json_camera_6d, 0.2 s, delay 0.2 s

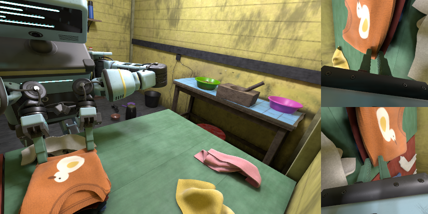R -340 151 451, 35 91 -20, 45 -35 -82, 19. L -233 133 515, 23 93 -28, -46 36 82, 16. Base. Camera 1203, 12 -91 -41
{"right": {"position": [-0.340, 0.151, 0.451], "rotation": [0.822, -0.199, 0.534, 0.448, -0.353, -0.822], "gripper": 0.019}, "left": {"position": [-0.233, 0.133, 0.515], "rotation": [-0.860, 0.059, -0.507, -0.456, 0.358, 0.815], "gripper": 0.016}, "base": [0.000, 0.000, 0.000]}

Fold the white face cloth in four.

{"right": {"position": [-0.344, 0.140, 0.455], "rotation": [0.822, -0.199, 0.533, 0.448, -0.353, -0.822], "gripper": 0.019}, "left": {"position": [-0.237, 0.122, 0.519], "rotation": [-0.860, 0.059, -0.507, -0.456, 0.357, 0.815], "gripper": 0.019}, "base": [0.000, 0.000, 0.000]}
